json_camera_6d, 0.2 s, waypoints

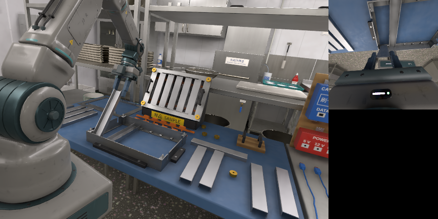R -199 -72 813, -29 95 -8, 89 24 -39, 40. Base. Camera 1221, 11 -94 -32
{"arm": {"position": [-0.199, -0.072, 0.813], "rotation": [0.353, 0.184, 0.917, 0.889, 0.238, -0.390], "gripper": 0.040}, "base": [0.000, 0.000, 0.000]}

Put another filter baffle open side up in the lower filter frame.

{"arm": {"position": [-0.194, -0.057, 0.832], "rotation": [0.342, 0.222, 0.913, 0.890, 0.237, -0.391], "gripper": 0.035}, "base": [0.000, 0.000, 0.000]}
